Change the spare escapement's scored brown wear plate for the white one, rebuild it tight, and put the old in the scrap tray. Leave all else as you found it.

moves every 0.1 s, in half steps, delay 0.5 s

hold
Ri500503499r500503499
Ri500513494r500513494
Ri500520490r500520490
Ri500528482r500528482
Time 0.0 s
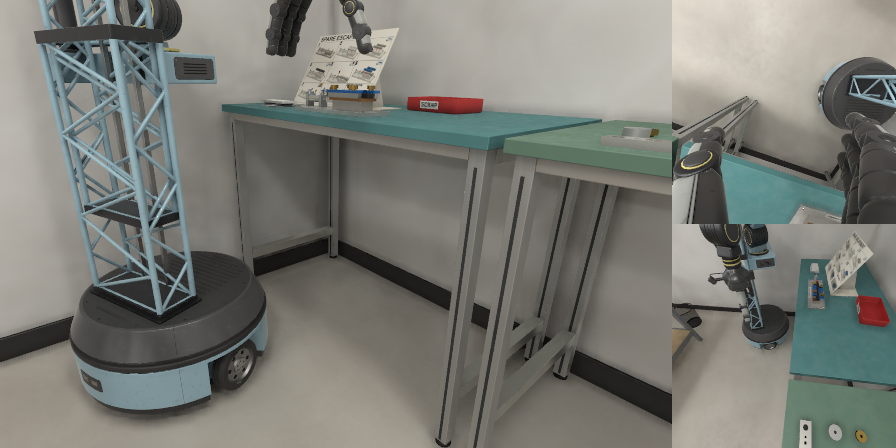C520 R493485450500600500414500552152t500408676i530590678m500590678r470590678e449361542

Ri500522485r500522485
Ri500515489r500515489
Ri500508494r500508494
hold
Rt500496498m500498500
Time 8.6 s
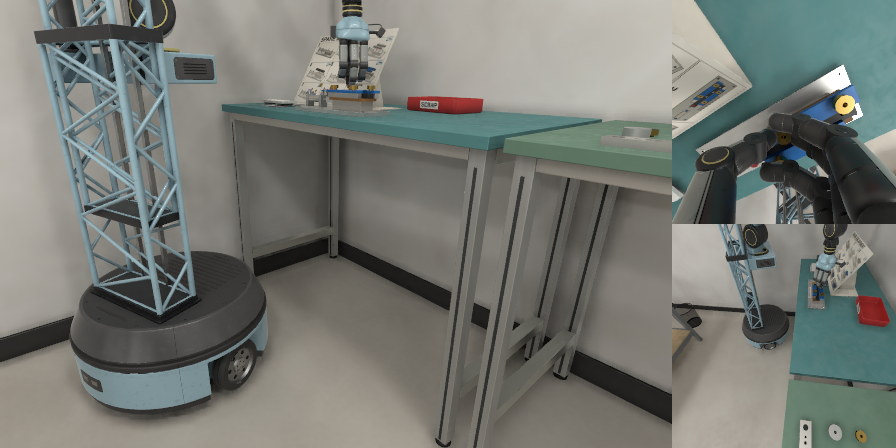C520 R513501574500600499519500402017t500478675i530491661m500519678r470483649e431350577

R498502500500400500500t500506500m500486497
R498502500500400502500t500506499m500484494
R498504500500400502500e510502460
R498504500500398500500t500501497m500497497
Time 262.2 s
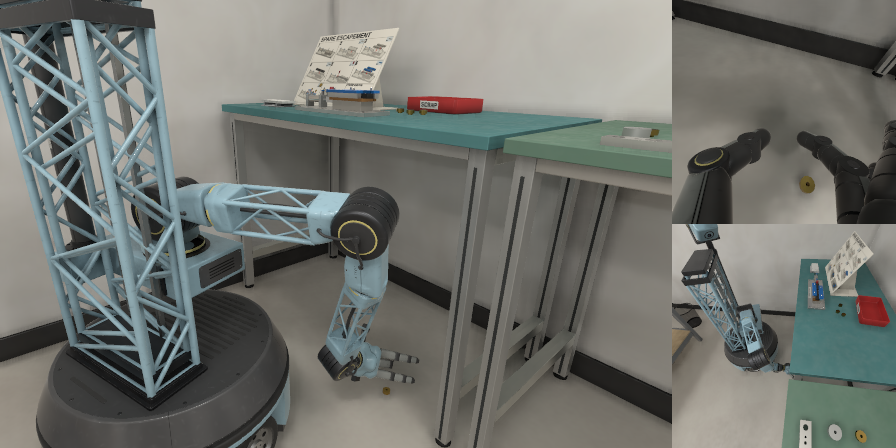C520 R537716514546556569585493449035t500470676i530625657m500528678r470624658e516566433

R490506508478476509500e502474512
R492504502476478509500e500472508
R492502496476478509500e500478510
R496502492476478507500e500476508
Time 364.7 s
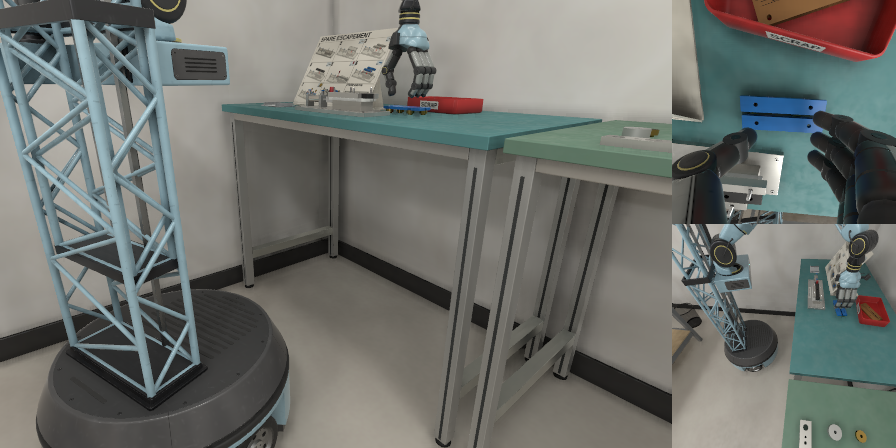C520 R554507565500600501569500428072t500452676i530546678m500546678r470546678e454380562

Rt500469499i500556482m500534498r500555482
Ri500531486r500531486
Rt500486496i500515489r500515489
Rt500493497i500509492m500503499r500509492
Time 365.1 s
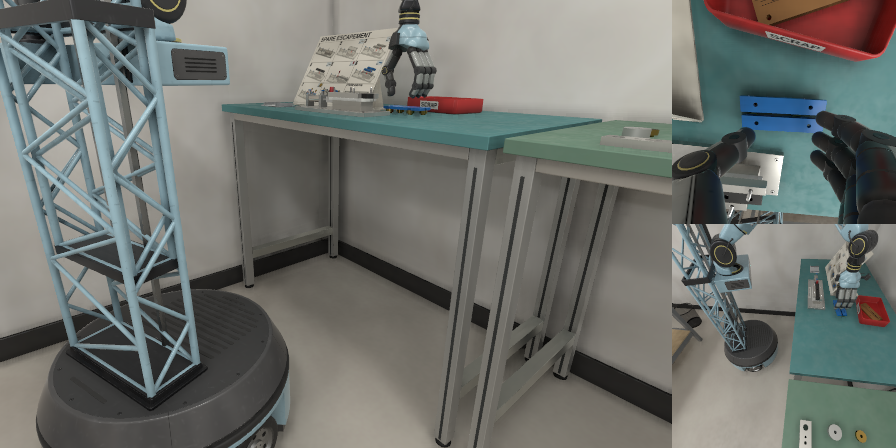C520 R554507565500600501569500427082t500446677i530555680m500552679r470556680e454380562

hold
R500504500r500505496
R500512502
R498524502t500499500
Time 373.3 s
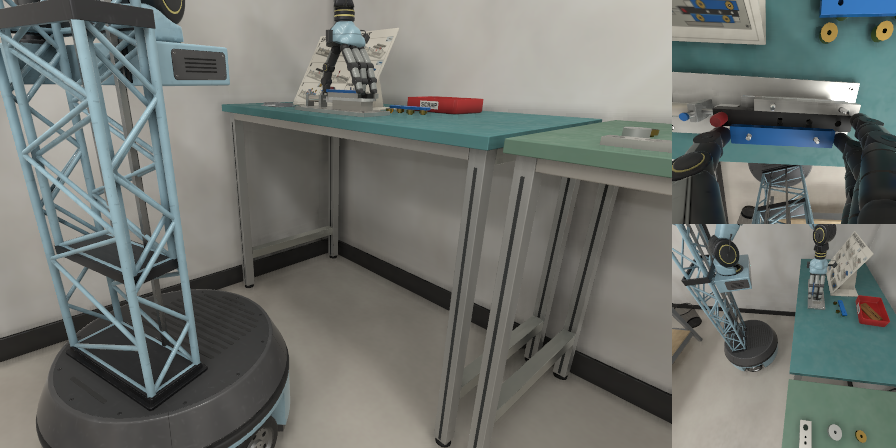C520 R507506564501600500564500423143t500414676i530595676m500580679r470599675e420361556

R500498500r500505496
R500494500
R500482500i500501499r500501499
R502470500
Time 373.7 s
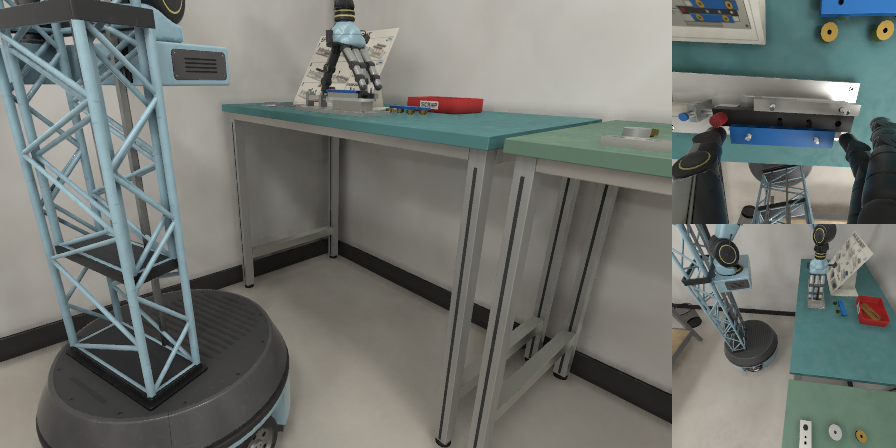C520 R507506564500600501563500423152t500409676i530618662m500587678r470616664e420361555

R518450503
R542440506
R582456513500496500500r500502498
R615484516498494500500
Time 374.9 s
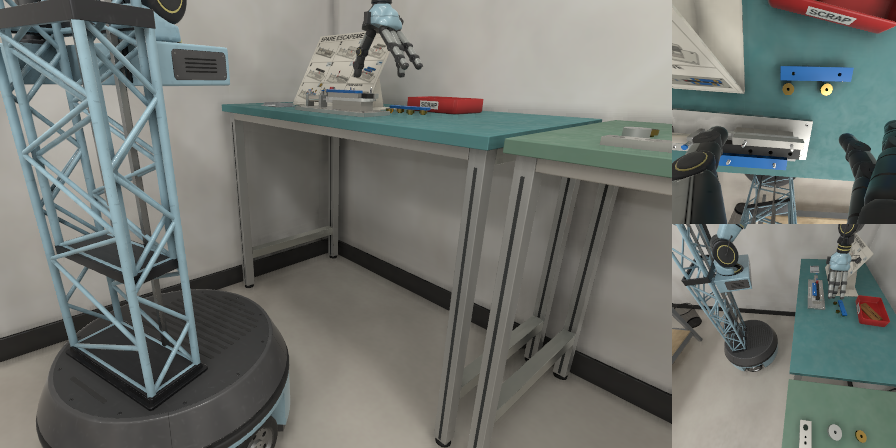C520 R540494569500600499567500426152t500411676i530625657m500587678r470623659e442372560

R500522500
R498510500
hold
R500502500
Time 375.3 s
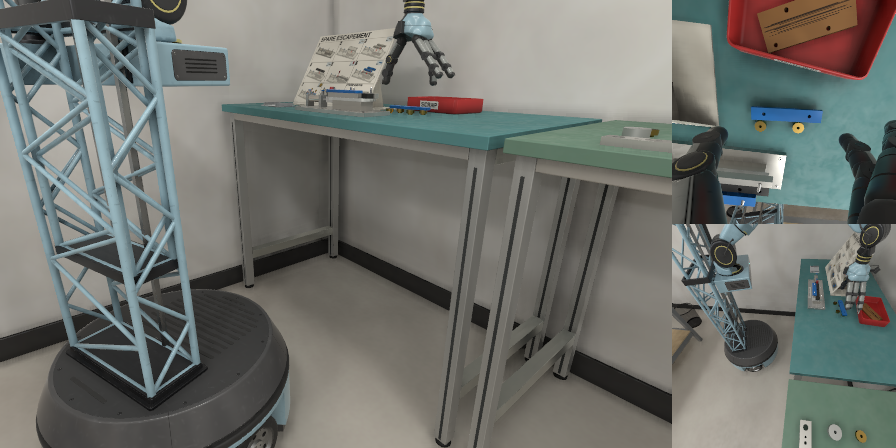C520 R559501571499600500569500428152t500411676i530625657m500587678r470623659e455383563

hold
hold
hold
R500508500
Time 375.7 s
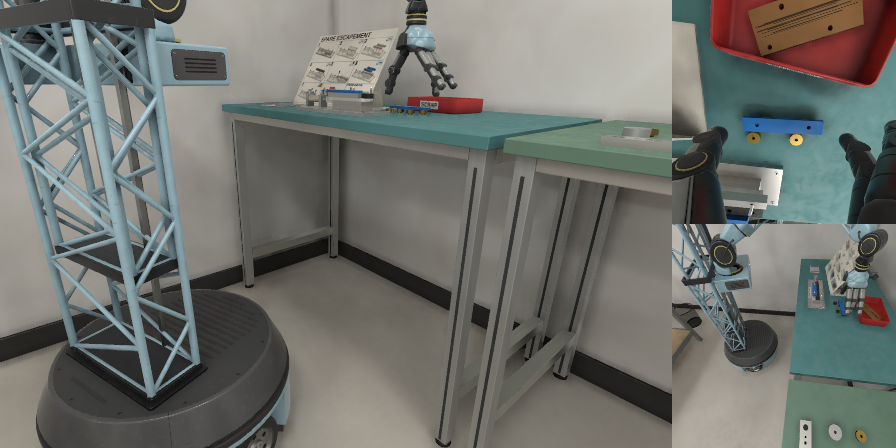C520 R560507572500600500569500428152t500411676i530625657m500587678r470623659e457385564

R500520502
R500536502
R500546500
R500540498
R500528500
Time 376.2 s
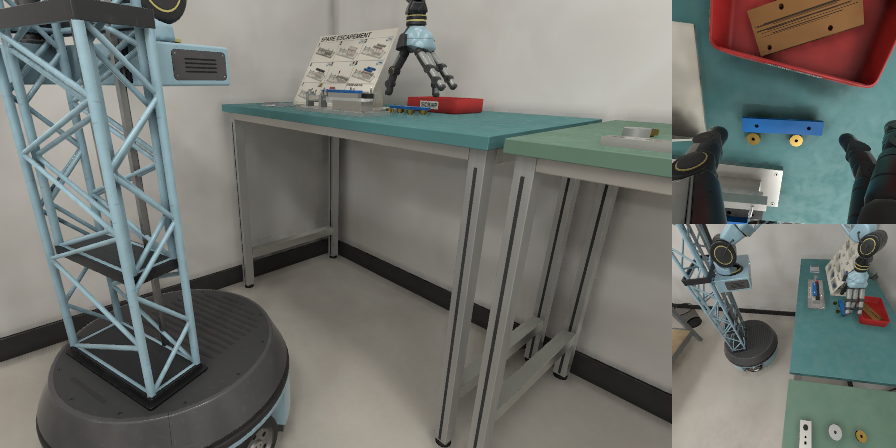C520 R560507572500600500569500428152t500411676i530625657m500587678r470623659e457386564

R500514500
hold
hold
hold
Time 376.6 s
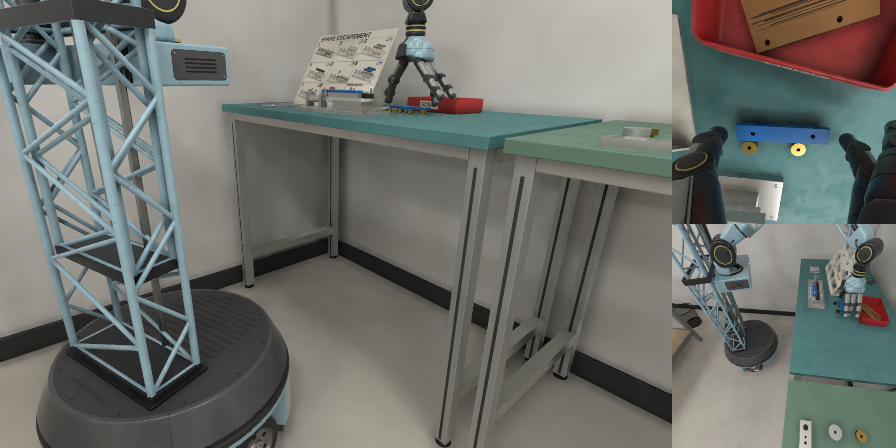C520 R560515572500600500569500428152t500411676i530625657m500587678r470623659e459389565

Rt500503500m500497500r500502498
Rt500506500m500493500
Rt500509500m500490500
Rt500510500m500490500
Rt500500501i500499501m500498500
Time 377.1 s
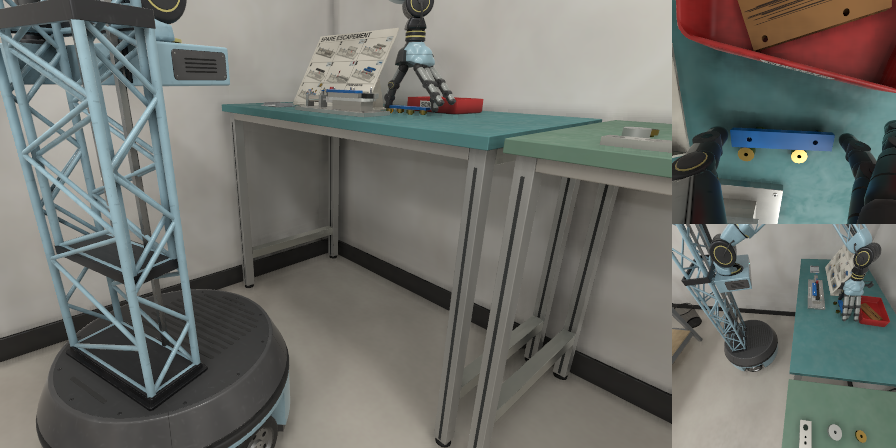C520 R561518572500600500569500428152t500411676i530625657m500587678r470623659e461390566

Rt500504502i500495504m500490503r500500499
Rt500509503i500493506m500481504r500496503
Rt500514503i500493506m500478504r500493506
Rt500515503i500492506m500478503r500493505
Rt500516502i500492506r500495504
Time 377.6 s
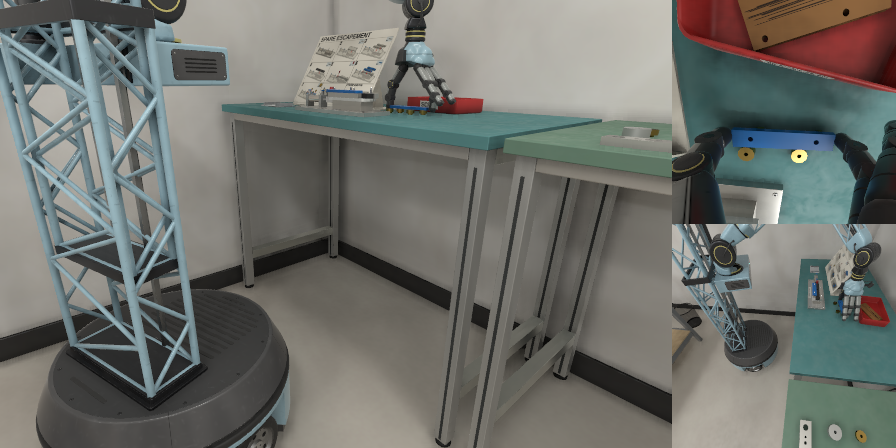C520 R561518572500600500569500428137t500419676i530625657m500579678r470622660e460390566

Ri500492506r500496503
Rt500515502i500492505r500494504
Ri500492505r500497502
R500494500i500492505
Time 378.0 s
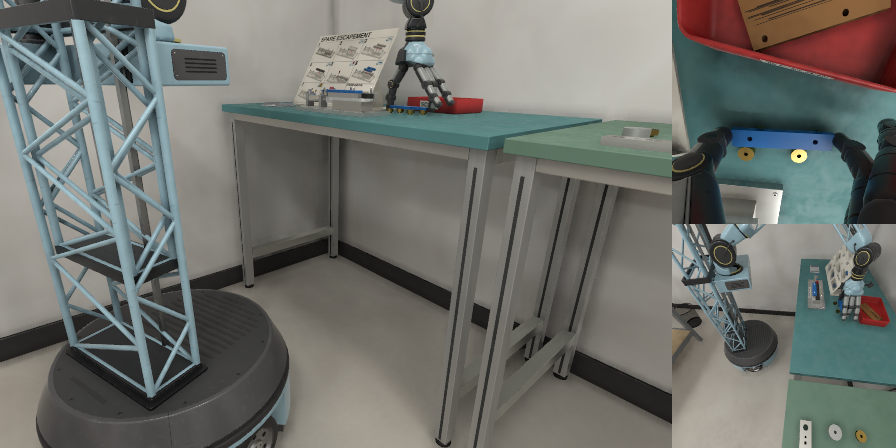C520 R561517572500600500569500428135t500418677i530619662m500576679r470615665e460390566

R500482500i500492505r500499501
R500460500
R498436500e480474491
R488414500i500499500r500501500e466460489
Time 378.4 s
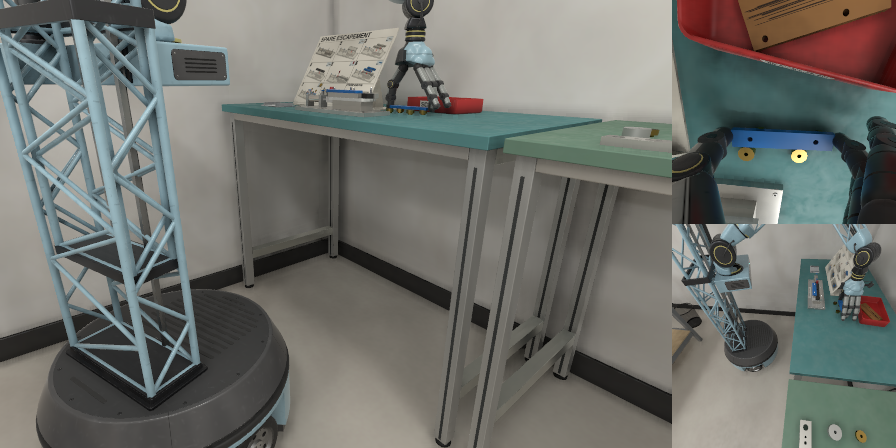C520 R561517572500600500569500428134t500419677i530610669m500577679r470610669e460390566

R470400497e451444482
R440412490500502500500e435434479
R407444482500506502500i500498501
R383476479498508502500
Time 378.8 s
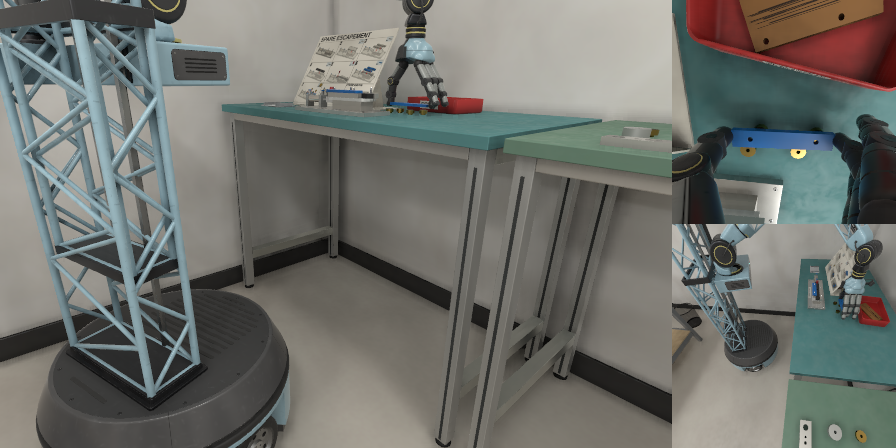C520 R561512572500600500569500428134t500419676i530600675m500577679r470607671e458387564

R375492479498508502500
R385502480
R403512482498504502500
R434520487
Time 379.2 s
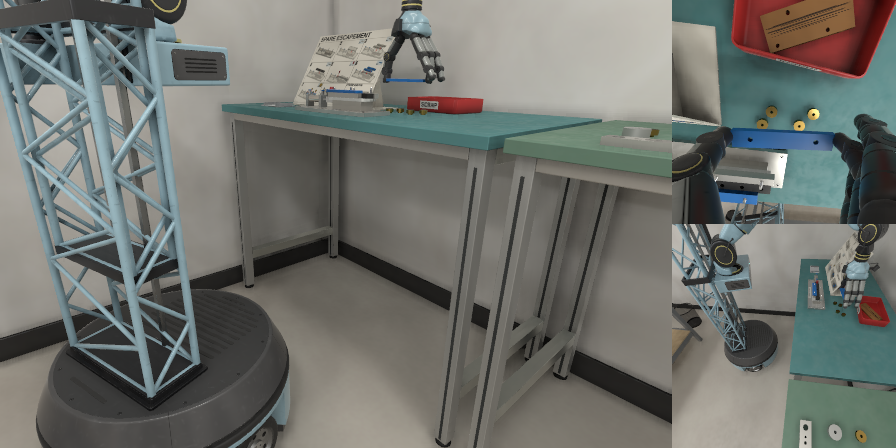C520 R554495571501600501568500427134t500419676i530599675m500577679r470607671e449377561

R468524495
R492524500
R500518500500500500500
R500510500
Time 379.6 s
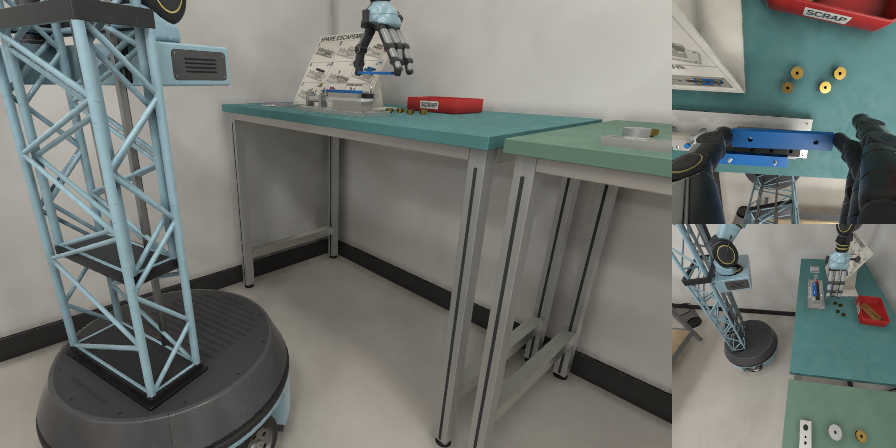C520 R528493566501600501565500424134t500419676i530597676m500577679r470607671e428362555

R500506500
Re500508508
R500502500
hold
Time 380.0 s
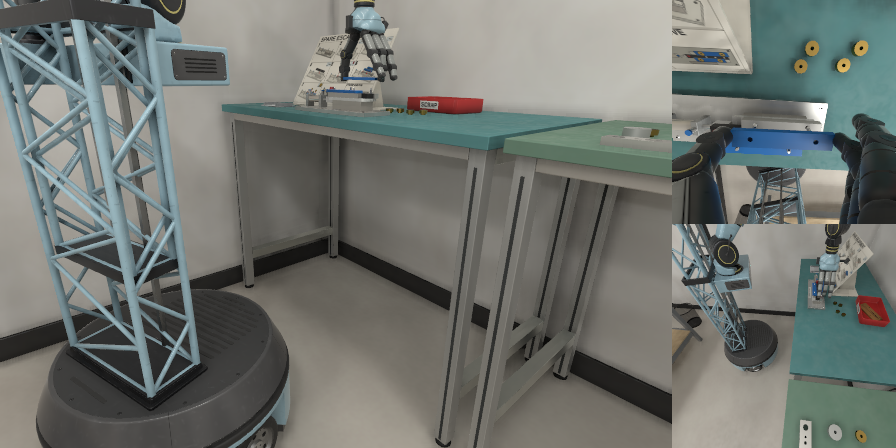C520 R521498565500600500564500423134t500419676i530597676m500577679r470607671e427362555

hold
hold
R498506504500502500500
R496510504
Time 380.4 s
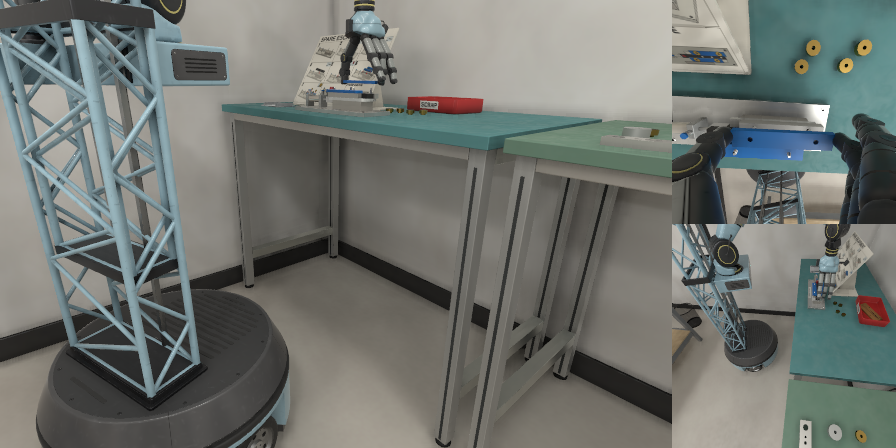C520 R521499565500600500564500423134t500419676i530597676m500577679r470607671e427363556

R496514504
R498514502
R500512500
R500508500
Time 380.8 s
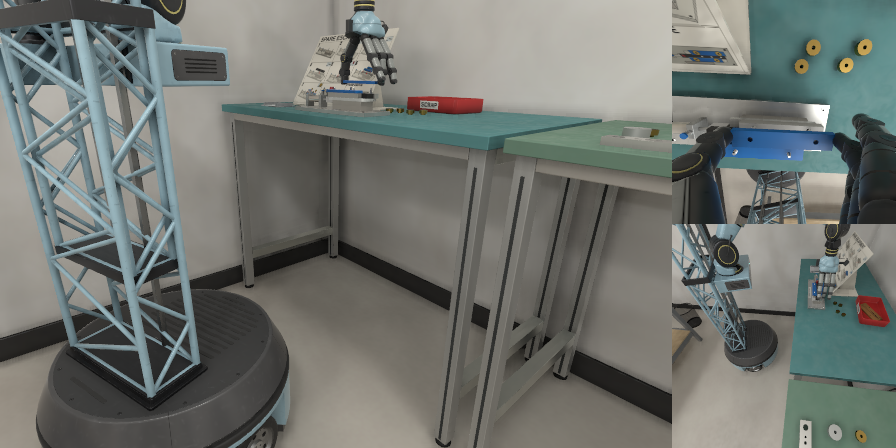C520 R521499565500600500564500423134t500419676i530597676m500577679r470607671e427363557

hold
R500502500
hold
hold
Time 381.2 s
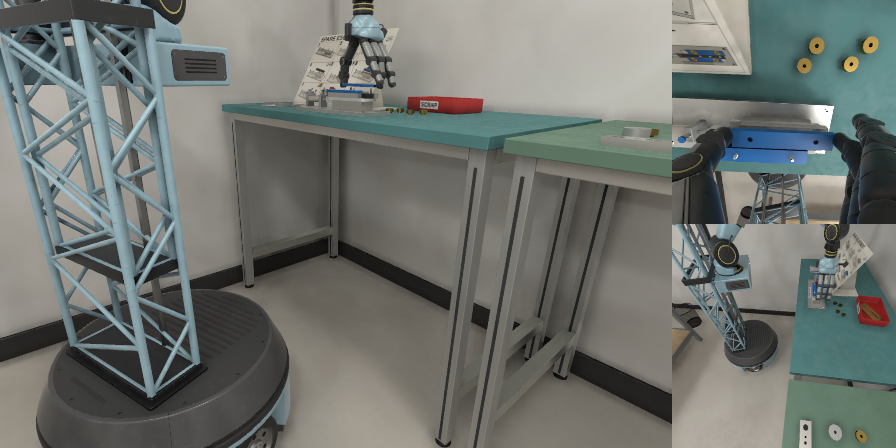C520 R521502566500600500563500422134t500419676i530597676m500577679r470607671e427364558

R500504500
R500510500
R500514500
R498512500
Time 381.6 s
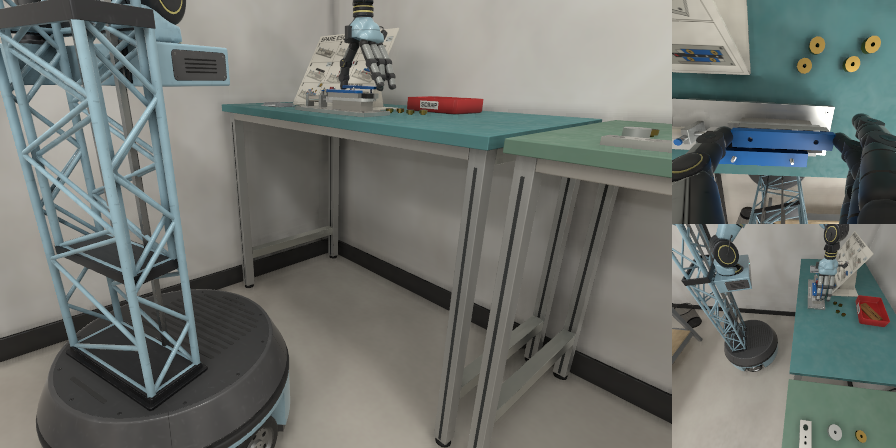C520 R521503566500600500563500422134t500419676i530597676m500577679r470607671e428365558

R498508500
R500504500
R500502500
hold
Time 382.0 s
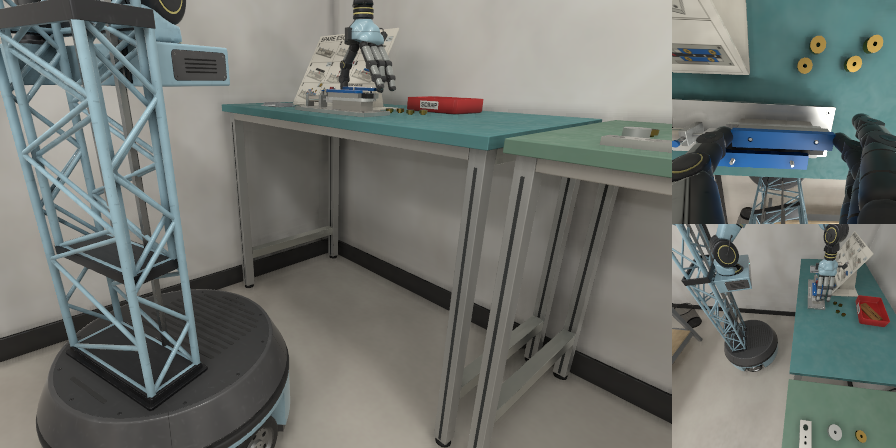C520 R521504566500600500563500422134t500419676i530597676m500577679r470607671e428365558

hold
R500502500t500507502m500489502
Rt500501500m500500501r500501500
Rt500499500m500501500
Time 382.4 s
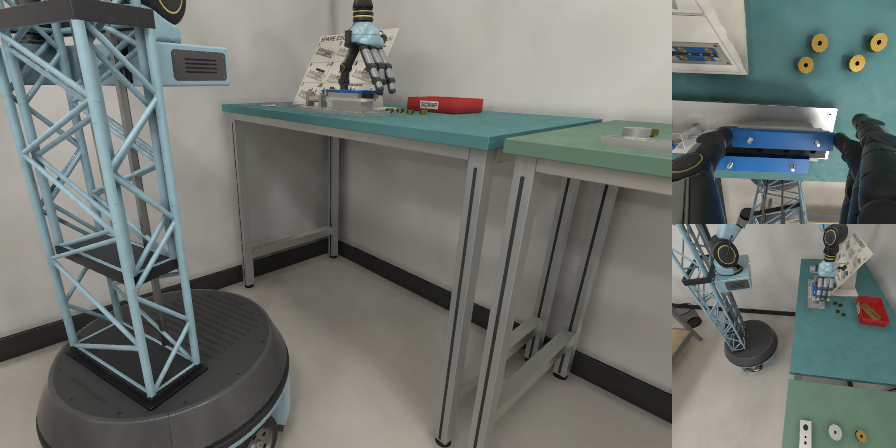C520 R521506566501600500563500422134t500420676i530597676m500577679r470607671e429366559

hold
Rt500499500m500499500r500501500
Rt500499500m500501500r500498501
Rt500495501i500502499m500505501r500499501
Rt500493500i500514492m500508500r500509494
Rt500495500i500517490m500506499r500513490
Ri500516490r500513490
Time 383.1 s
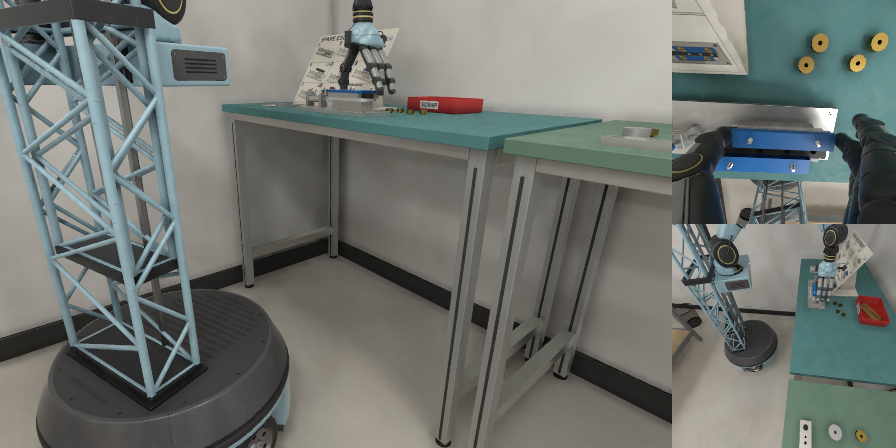C520 R521506566500600500563500422138t500418676i530597676m500579679r470607671e429366559

Ri500514490r500509493
Ri500512491r500509493
Rr500505496
R500498500i500505496r500504496
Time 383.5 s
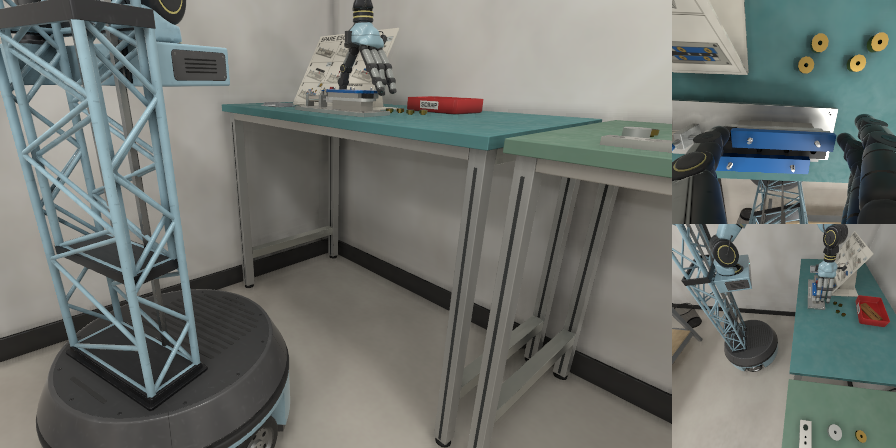C520 R521506566500600500563500422150t500412676i530604672m500586679r470611668e429366559

R500492500
R500484500
R498470498
R500456498
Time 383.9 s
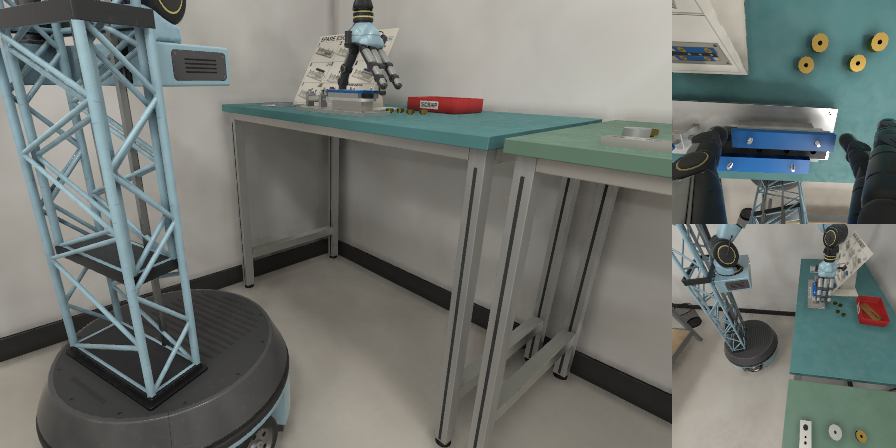C520 R521506566500600500563500422152t500411676i530621660m500587678r470621660e429366559

R500452500
R500464500
R500480502
hold
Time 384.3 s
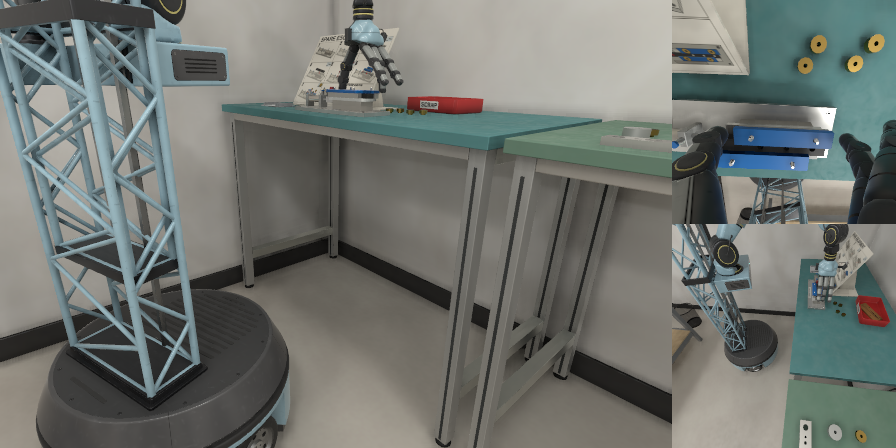C520 R521504566500600500563500422152t500411676i530624657m500587678r470624657e428365559

hold
hold
Rt500499500
Rt500498500m500501500
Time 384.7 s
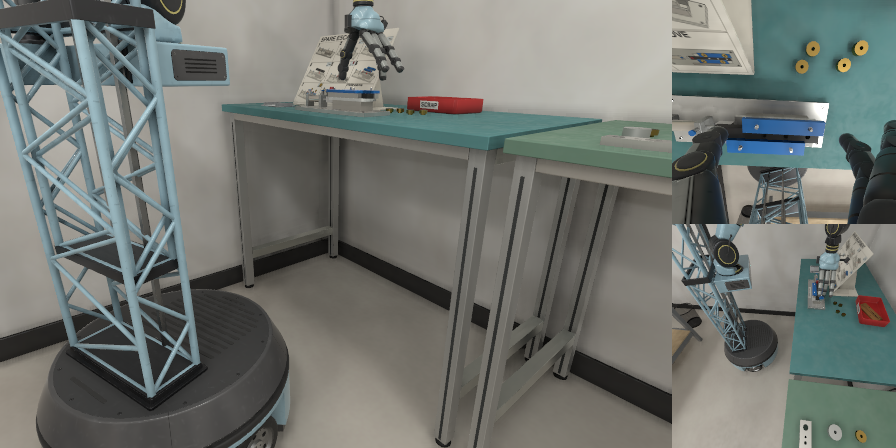C520 R520495565501600501563500422152t500411676i530624657m500587678r470624657e425361555

Rt500497500m500502500
Rt500497500m500503500
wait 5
R508490498500502500500t500504500m500496500
R520484497t500507500m500492500
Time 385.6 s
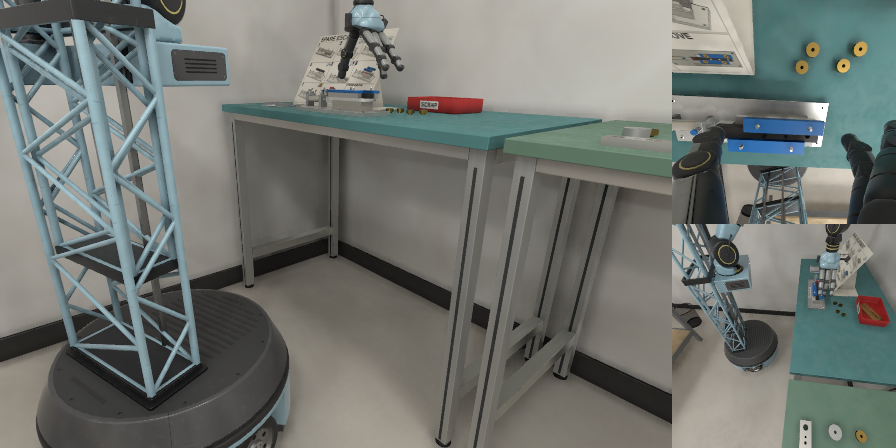C520 R521495566500600500563500422152t500407676i530624657m500590678r470624657e425361555

R548488494500504500500t500510500m500490500
R578498493500508500500t500510500m500490500e555534524
R608502490500512500500t500510500m500490500e577550529
R625502489500514500500t500508500m500489500e593558524
R633502485502514500500t500507499m500489500e602562514
R631508487502514500500t500506499m500489500
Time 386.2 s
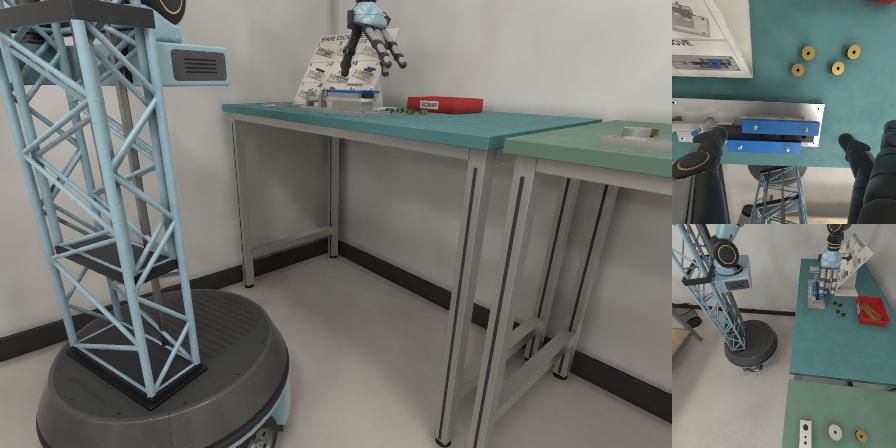C520 R525493565501600500562500421145t500414676i530624657m500582678r470624657e427362555

R613536488500512498500t500506499m500489500
R586564491500510498500t500507500m500488500
R550584494t500508500m500488500
R522584497t500509500m500488500
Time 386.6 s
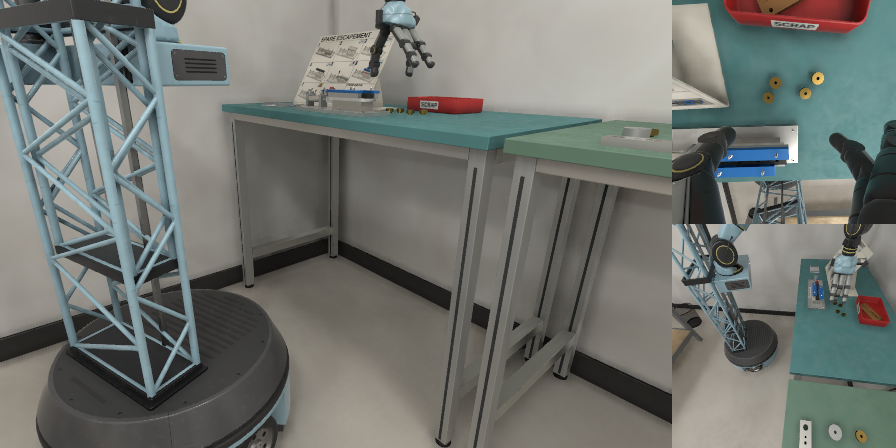C520 R550493563500600500554500416122t500424677i530624657m500570678r470624657e446374560

R502566500t500509500m500489497
R498544500t500509500m500488492e506518510
R498520500t500509500m500488487e500508508
R498510500t500510500m500489485e498504504
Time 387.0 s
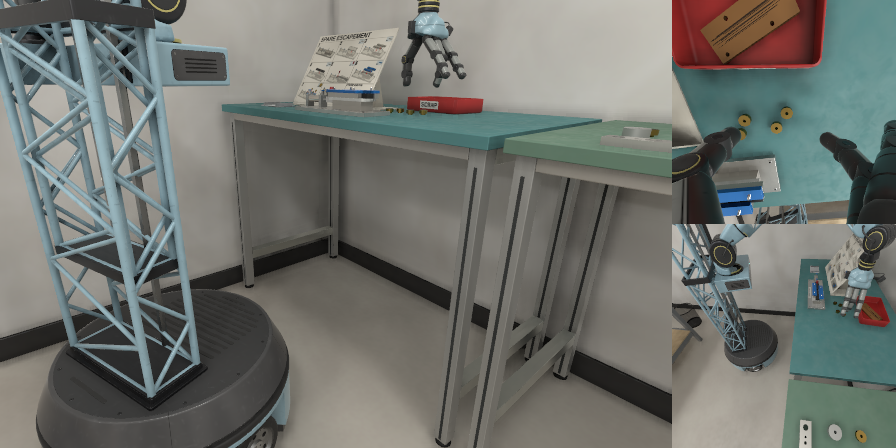C520 R568502561499600499549500413105t500430676i530625657m500558678r470624657e460385562

Rt500510500m500490489e498500500
Rt500510497m500491494
Rt500510492m500497498
Rt500511487m500497500
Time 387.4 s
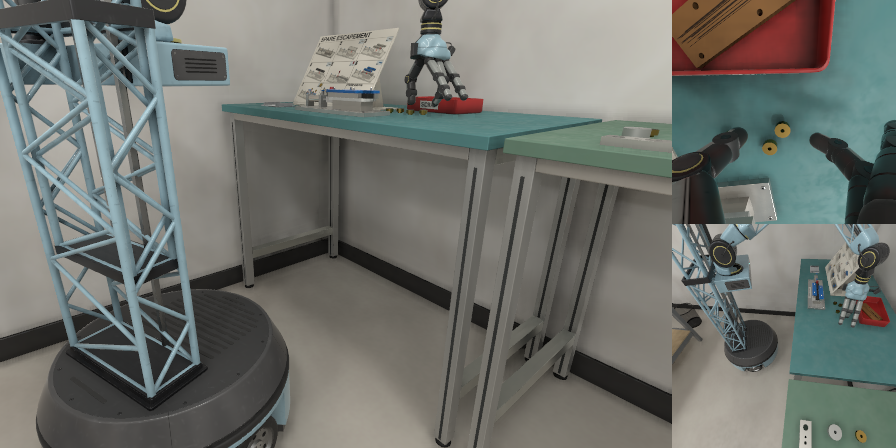C520 R569514561500600500548500413080t500440676i530625657m500543673r470624657e466392563

Rt500511484
Rt500510488
Rt500509493m500499500
Rt500498504i500499501m500496499r500499501
